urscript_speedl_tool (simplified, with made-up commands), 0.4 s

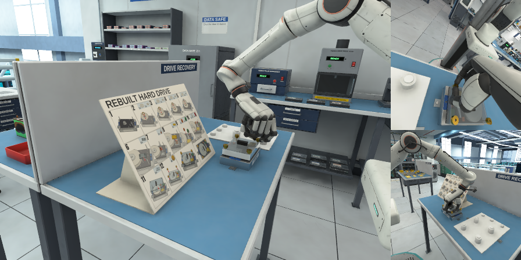R 257 317 854, 3 100 -1, 71 -3 -70, 1, tips 24 51 154, 26 82 157, 9 64 89, -14 60 80, -31 59 72. Base. Camera 369, 1 31 95, 100 -4 0

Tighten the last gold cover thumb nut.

speedl(in_tool([0.002, -0.004, -0.001, -0.01, -0.06, 1.53]), a=5)
rq_move(254)
set_thumb([0.000, 0.000, 0.000])
set_index([0.000, 0.000, 0.000])
set_middle([0.000, 0.000, 0.000])
set_ring([0.000, 0.000, 0.000])
set_little([0.000, 0.000, 0.000])
set_base([0.000, 0.000, 0.000])
